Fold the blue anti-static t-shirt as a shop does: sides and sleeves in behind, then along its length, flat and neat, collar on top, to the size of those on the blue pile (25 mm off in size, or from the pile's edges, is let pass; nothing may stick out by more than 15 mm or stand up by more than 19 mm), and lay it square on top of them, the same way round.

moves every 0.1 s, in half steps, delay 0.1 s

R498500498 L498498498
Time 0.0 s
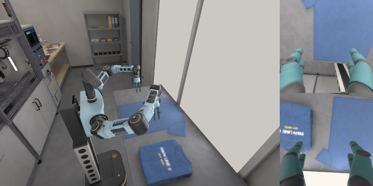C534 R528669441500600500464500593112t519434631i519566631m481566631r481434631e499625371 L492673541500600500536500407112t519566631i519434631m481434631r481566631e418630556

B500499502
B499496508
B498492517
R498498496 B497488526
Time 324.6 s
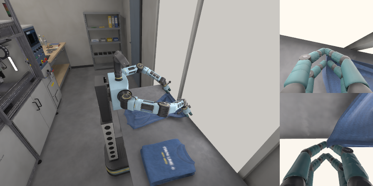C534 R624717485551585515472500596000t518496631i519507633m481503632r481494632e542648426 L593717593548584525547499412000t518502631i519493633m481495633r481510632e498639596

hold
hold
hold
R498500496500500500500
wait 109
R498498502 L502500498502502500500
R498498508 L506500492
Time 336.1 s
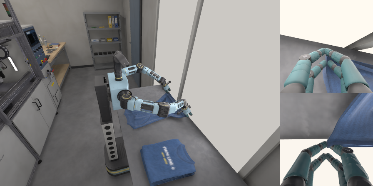C534 R624718485551585515472500596000t518496631i519507633m481503632r481494632e542648426 L592717593548584525547499412000t518502631i519493633m481495633r481510632e498639596

R499498516 L509500486502504498500
R499498520500500498500 L511498481502504498500
R499498526 L513498477502506498500
R499498528500500496500 L513498475502506498500
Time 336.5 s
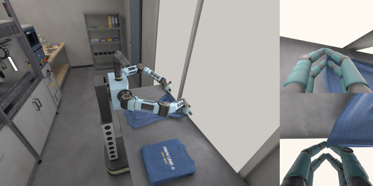C534 R624718487551585515472500596000t518496631i519507633m481503632r481494632e542648428 L594718591549583525545499411000t518502631i519493633m481495633r481510632e499640595

R498498532 L515498471502506498500
R498498532500500496500 L517498469502508498500
R498498536 L516498467502508496500
R498498536502500496500 L516498465502508496500
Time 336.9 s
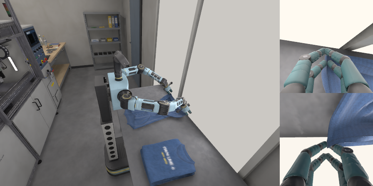C534 R624718493553584515472500596000t518496631i519507633m481503632r481494632e543649432 L597717587551583524542500409000t518502631i519493633m481495633r481510632e501641592

R496498536 L516498463502508496500
R494498536502500496500 L518498461502508496500
R496498534 L518498461502508496500
R496498534 L518498461502508496500
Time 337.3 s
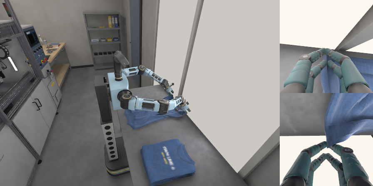C534 R624718499554583515473500596000t518496631i519507633m481503632r481494632e543649437 L601718580554581522538500407000t518502631i519493633m481495633r481510632e503642588

R494498534502500498500 L516498459502510496500
R494498532502500496500 L514498459500510496500
R493498528 L514500457500510496500
R495498526 L512500457500508496500
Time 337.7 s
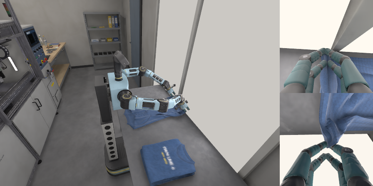C534 R624718505555582516473500596000t518496631i519507633m481503632r481494632e543650442 L605717573556580519532500405000t518502631i519493633m481495633r481510632e505643584

R495498522500500498500e499496530 L512502457502508496500
R495498520e497498524 L512504457502508496500
L512508457502508496500
L510510459502508496500
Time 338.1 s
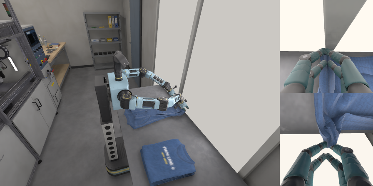C534 R624717510556581516473500596000t518496631i519507633m481503632r481494632e543650446 L608718566559579517528500404000t518502631i519493633m481495633r481510632e507645579

L508512464500508496500
R496498500 L508512468500508496500
L507516472
L507518474500504498500
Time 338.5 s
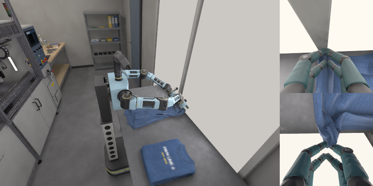C534 R624717510556581516473500596000t518496631i519507633m481503632r481494632e543650446 L610720559561578514523500403000t518502631i519493633m481495633r481510632e508648574

L505520476500504498500
L503524478
L503524482
L503524484502502498500
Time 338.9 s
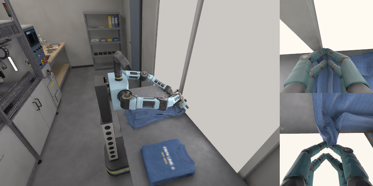C534 R624717510556581516473500596000t518496631i519507633m481503632r481494632e543650446 L612724555562577513521500402000t518502631i519493633m481495633r481510632e509652569

L503520486
L501518488
L498512492500502498500
hold
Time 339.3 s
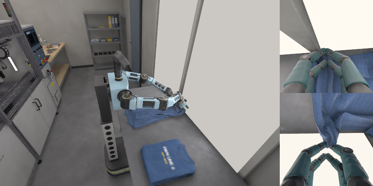C534 R624717510556581516473500596000t518496631i519507633m481503632r481494632e543650446 L613728552563577513520500402000t518502631i519493633m481495633r481510632e509657564

hold
hold
hold
hold
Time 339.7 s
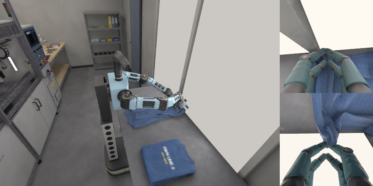C534 R624717510556581516473500596000t518496631i519507633m481503632r481494632e543650446 L613729552563577512519500402000t518502631i519493633m481495633r481510632e509657563

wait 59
R497488486500500498500 L489488519500498498500
R497476472502502496500 L482480537
R496464460502504494500 L475470553500496498500
R494460456502504492500 L469466560500494500500
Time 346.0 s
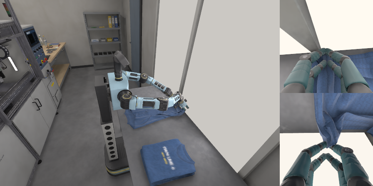C534 R624716508557580516473500596000t518496631i519507633m481503632r481494632e544649444 L612728555564576513520500402000t518502631i519493633m481495633r481510632e509655567

R492456452502504492500 L467460564500494500500
R492452452502504492500 L465456564500494500500
R490448452502504492500 L465452566500494500500e479450561
R488444455504504492500 L463448564500492498500
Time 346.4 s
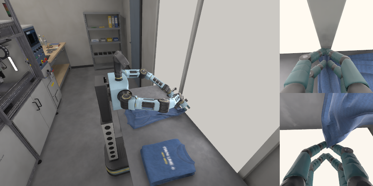C534 R623709500562577515475500597000t519496631i519507633m481503632r481494632e543645433 L608722565564576515523500403000t518502631i519493633m481495633r481510632e507647580

R484440457504504492500 L461444564500492498500
R482434461502502492500e488470453 L461440560500492500500
R476430463502502492500e484466451 L461434558500492500500
R474426463502500490500e482466451 L463430554500492500500
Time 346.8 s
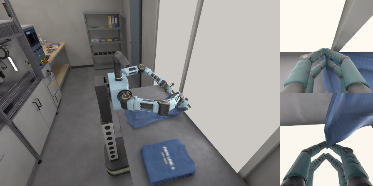C534 R621698493566574516477500597000t519496631i519507633m481503632r481494632e541640423 L601712576564575518527500404000t518502631i519493633m481495633r481510632e501637591

R470420463502500490500 L460426546502492498500
R468416464502500490500 L460422540502494496500e456474548
R464412468504500490500 L456416532504496494500e448476551
R460410470504500490500 L453410528504498490500e442472549
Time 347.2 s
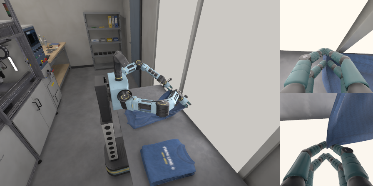C534 R616685486570569516477500597000t519496631i519507633m481503632r481494632e537634413 L595700584564574521532500405000t518502631i519493633m481495633r481510632e494630600

R459408474502500490500 L447400523505498488500
R455408476501500488500 L441396517505498488500
R453408480501502488500 L438392511505498488500
R451408480501502488500 L438392505505500488500
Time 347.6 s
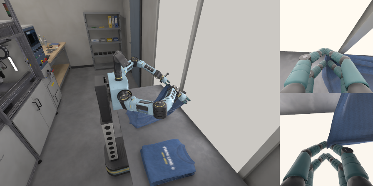C534 R609669482575564518477500597000t519496631i519507633m481503632r481494632e532630404 L587683588569568523532500405000t518502631i519493633m481495633r481510632e482624608

R449406482501502488500 L440392499505500488500
R449406482501500488500 L442394493505500488500e443470517
R447404483501500488500e473478475 L441394491505498488500
R447404481501500488500e473478477 L439394487505498488500
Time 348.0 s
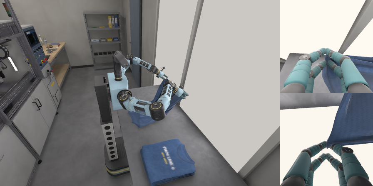C534 R601653479579558518477500597000t519497631i519507633m481503632r481494632e527627399 L576664588575562525532499405000t518502631i519493633m481495633r481510632e470619614

R445404481503500488500e471474479 L437394487506498490500
R445404483503500488500e475480483 L437394485507500490500
R445404483501502488500e477480485 L437394485507500488500
R447406483501502488500 L437394485507500488500
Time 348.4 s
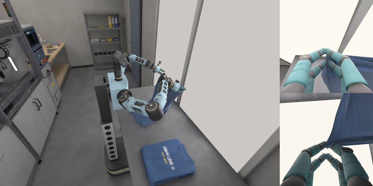C534 R591636477583551520477499597000t519497631i519507633m481503632r481494632e522624395 L566646585579555526532499405000t518502631i519493633m481495633r481510632e461615616

R447406483501500488500 L439394485505498488500
R447406483501500488500 L439396485505498488500
R447408483501500488500 L441398485505498488500
R447408483501502488500 L441398485507500488500
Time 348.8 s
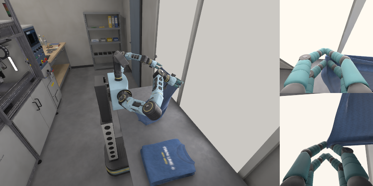C534 R582620474587545521477500597000t519497631i519507633m481503632r481494632e518621392 L556628582583548528532499405000t518502631i519493633m481495633r481510632e453613616

R449410484501500488500 L441400487507500488500e468480494
R449410484501500488500 L441400487505500488500e472478491
R451412484502500490500 L441402487506498490500e484484493
R453414484502502490500 L445404487506498490500e492488494
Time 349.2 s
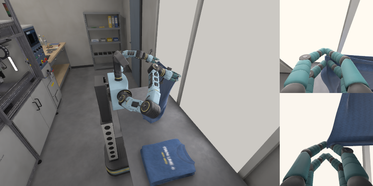C534 R573605472590538521477500597000t519497631i519507633m481503632r481494632e516617392 L546610579587540529532499405000t518502631i519493633m481495633r481510632e447610616

R457416486504500490500 L447406487506498490500e500490494
R459416486503500488500 L451408488505500488500e500488492
R461418488502500490500 L453410488506500490500e502484492
R463420488502500490500 L457412490506500490500e507484490
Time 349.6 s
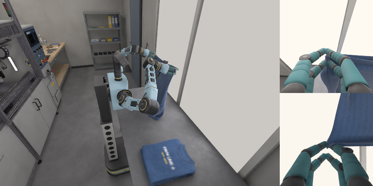C534 R566590470592532522477500597000t519497631i519507633m481503632r481494632e513613393 L537594576589534530532499405000t518502631i519493633m481495633r481510632e446608615

R467422490502502492500 L460414492504498490500e509480488
R469426489502500492500 L464418492504498492500e505478486
R472430491502500492500 L468422494504500492500e501474482
R474432491502500492500 L470424493506500492500
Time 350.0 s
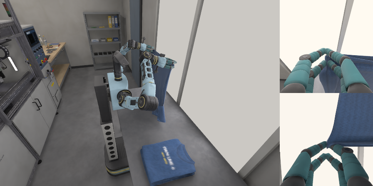C534 R560577468594528522477499597000t519497631i519507633m481503632r481494632e512607395 L531579575591528531533499405000t518502631i519493633m481495633r481510632e447604612

R476436491502500492500e487472513 L472428493504500492500
R478440491500500492500 L472432493504500492500e513480483
R480444493500500492500 L476438495504498494500
R482450495 L480446497504498494500
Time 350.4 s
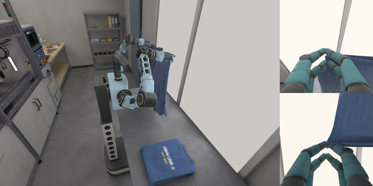C534 R556566467595523522477500597000t519497631i519507633m481503632r481494632e510603397 L526566573592524531532499405000t518502631i519493633m481495633r481510632e448600609

R488466495 L486462499
R494482496500502498500
hold
hold
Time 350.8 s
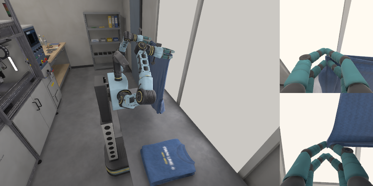C534 R554559466595521522477500597000t519497631i519507633m481503632r481494632e509600399 L524559573592521532533500406000t518502631i519493633m481495633r481510632e449598607

hold
hold
hold
hold
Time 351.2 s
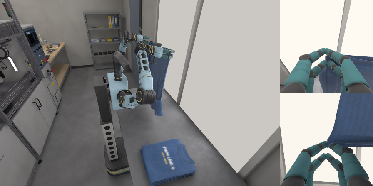C534 R554559466595521522478500597000t519497631i519507633m481503632r481494632e509600399 L524559573592521532533500406000t518502631i519493633m481495633r481510632e449598607

hold
hold
hold
hold
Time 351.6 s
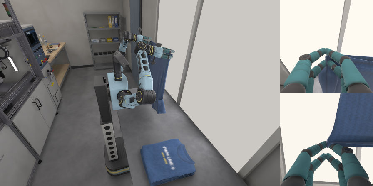C534 R554559466595521522478500597000t519497631i519507633m481503632r481494632e509600399 L524559572592521532533500406000t518502631i519493633m481495633r481510632e449598607

hold
hold
B498500500
B492500500
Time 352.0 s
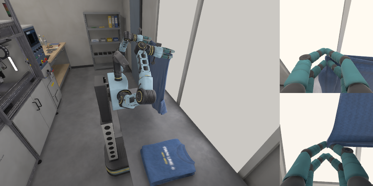C534 R554559466595521522478500597000t519497631i519507633m481503632r481494632e509600399 L524559573592521532533500406000t518502631i519493633m481495633r481510632e449598607

B483500500
B473500500
B464500500
R486496495 B456500500
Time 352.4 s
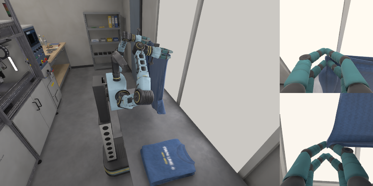C534 R549559465595521522478500597000t519497631i519507633m481503632r481494632e502600397 L518560571592521532533500406000t518502631i519493633m481495633r481510632e442598605

B449500500
B444500500
B439500500
B435500500
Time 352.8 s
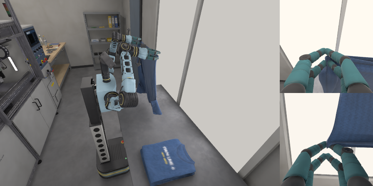C534 R527559458595521522478500597000t519497631i519507633m481503632r481494632e482600391 L496559565592521532533500406000t518502631i519493633m481495633r481510632e421598599

B432500500
B431500500
B431500500
B433500500
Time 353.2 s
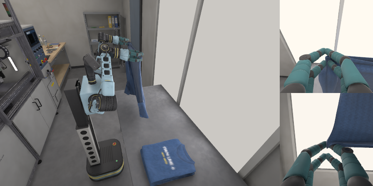C534 R498559450595521522478500597000t519497631i519507633m481503632r481494632e453600383 L468559557593520532533500406000t518502631i519493633m481495633r481510632e393598591

B435500500
B439500500
B444500500
B450500500
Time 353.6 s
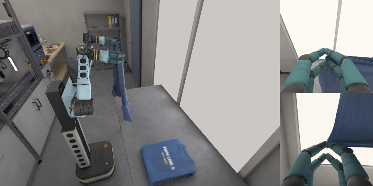C534 R471559442595521522478500598000t519497631i519507633m481503632r481494632e426600376 L440559549593520532533500406000t518502631i519493633m481495633r481510632e366598584

B457500500
B465500500
B473500500
B482500500
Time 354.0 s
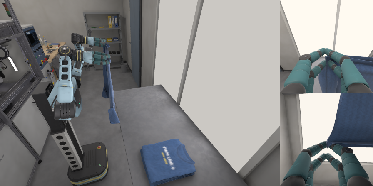C534 R451559437595520522478500597000t519497631i519507633m481503632r481494632e408600370 L421559543593520532533500406000t518502631i519493633m481495633r481510632e348598578

B491500500
hold
hold
R506500500500500500500
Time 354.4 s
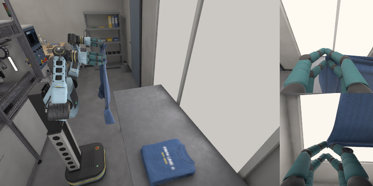C534 R447559436595521522478500597000t519497631i519507633m481503632r481494632e403600369 L416559542593520532533500406000t518502631i519493633m481495633r481510632e343598577

hold
hold
hold
hold
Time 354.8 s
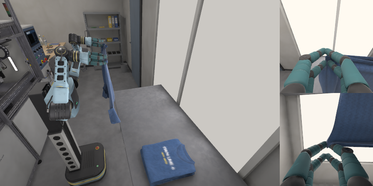C534 R448559436595521522478500597000t519497631i519507633m481503632r481494632e403600369 L418559542592521532533500406000t518502631i519493633m481495633r481510632e343598577

hold
R498500500500500500500 L498500500500500500500
hold
R496498498
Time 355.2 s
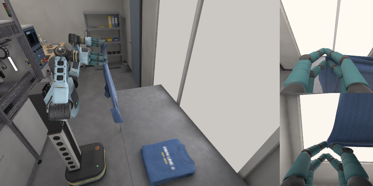C534 R448559436595521522478500597000t519497631i519507633m481503632r481494632e403600369 L418559542593521532533499406000t518502631i519493633m481495633r481510632e343598577

L496498500
hold
hold
hold
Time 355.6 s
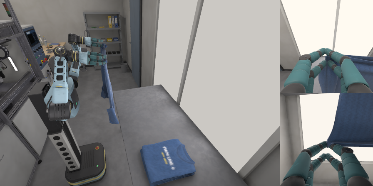C534 R448559436595520522478499597000t519497631i519507633m481503632r481494632e403600369 L417559542593520532533499405000t518502631i519493633m481495633r481510632e343598577

hold
hold
hold
hold
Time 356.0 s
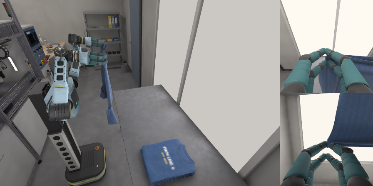C534 R448559436595520522478499597000t519497631i519507633m481503632r481494632e403600369 L417559542593520532533499405000t518502631i519493633m481495633r481510632e343598577

hold
hold
hold
hold
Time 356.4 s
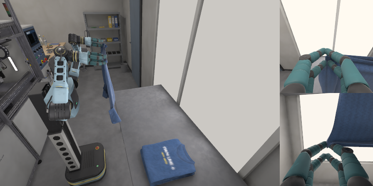C534 R448559436595520522478499597000t519497631i519507633m481503632r481494632e403600369 L417559542593520532533499405000t518502631i519493633m481495633r481510632e343598577

hold
hold
hold
hold
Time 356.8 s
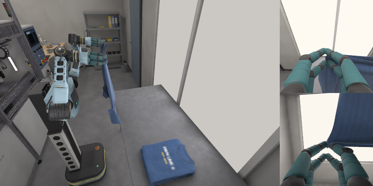C534 R448559436595520522478499597000t519497631i519507633m481503632r481494632e403600369 L417559542593520532533499405000t518502631i519493633m481495633r481510632e343598577

hold
hold
hold
hold
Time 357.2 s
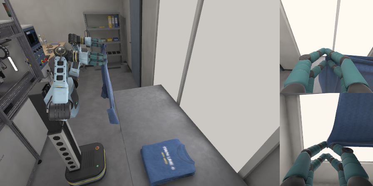C534 R448559436595520522478499597000t519497631i519507633m481503632r481494632e403600369 L417559542593520532533499405000t518502631i519493633m481495633r481510632e343598577

hold
hold
hold
hold
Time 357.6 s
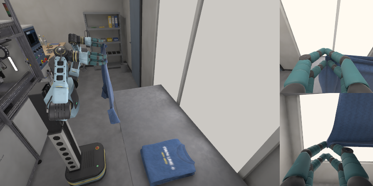C534 R448559436595520522478499597000t519497631i519507633m481503632r481494632e403600369 L417559542593520532533499405000t518502631i519493633m481495633r481510632e343598577

hold
hold
hold
hold
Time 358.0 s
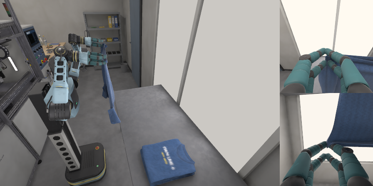C534 R448559436595520522478499597000t519497631i519507633m481503632r481494632e403600369 L417559542593520532533499405000t518502631i519493633m481495633r481510632e343598577

hold
hold
hold
hold
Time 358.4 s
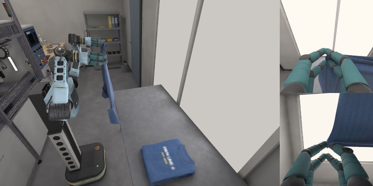C534 R448559436595520522478499597000t519497631i519507633m481503632r481494632e403600369 L417559542593520532533499405000t518502631i519493633m481495633r481510632e343598577

hold
hold
hold
hold
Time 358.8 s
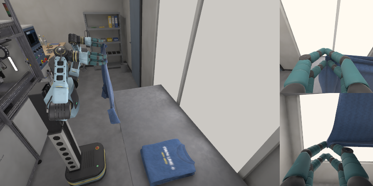C534 R448559436595520522478499597000t519497631i519507633m481503632r481494632e403600369 L417559542593520532533499405000t518502631i519493633m481495633r481510632e343598577

hold
hold
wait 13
R500516498498500502500 L498516502500500502500
R500532500498500504500 L498532504500500504500
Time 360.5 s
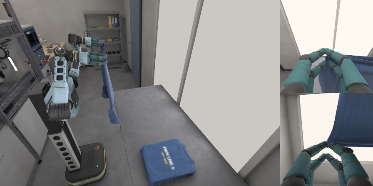C534 R448559436595520522478499597000t519497631i519507633m481503632r481494632e403600369 L417559542593520532533499405000t518502631i519493633m481495633r481510632e343598577

R502548500498500506500 L500548506498500506500
R502554502498500506500 L502554506498500508500
R504560502498500508500 L502560506498500508500
R506566502496500508500 L502566506498498508500
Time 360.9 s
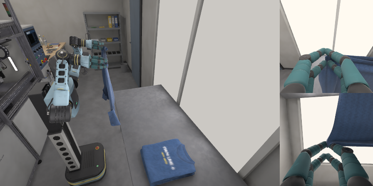C534 R448566436595523522478500597000t519497631i519507633m481503632r481494632e404603367 L418566542592523531532499405000t518502631i519493633m481495633r481510632e342601579

R506570502496500510500 L504570508498498510500
R506574502496500510500 L506574508496500510500
R508578502496500510500e499528480 L506578508497500512500
R510582504497500512500e499528480 L508582508497500512500
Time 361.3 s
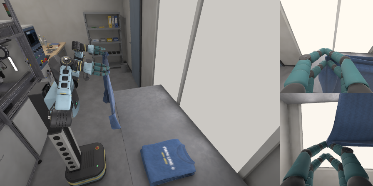C534 R449578437594527522478500597000t519497631i519507633m481503632r481494632e405608364 L419578543591527531533499405000t518502631i519493633m481495633r481510632e342606583

R510584504497500512500e499528482 L508584508499500512500
R512586503497500512500 L510588509497500512500
R514590503497500512500 L512590509497500512500e489532517
R514594503497500514500 L514594507497500512500e491530514
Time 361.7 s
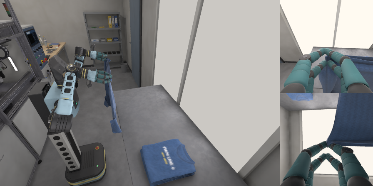C534 R452593438592533521478500597000t519497631i519507633m481503632r481494632e405613360 L421593544589533530532499405000t518502631i519493633m481495633r481510632e340612586

R516596503497500514500 L514596507497500514500
R518598503497500514500 L516598507497500514500
R520598505497500514500 L518598509497498514500
R522600505495500514500 L520602509497498514500
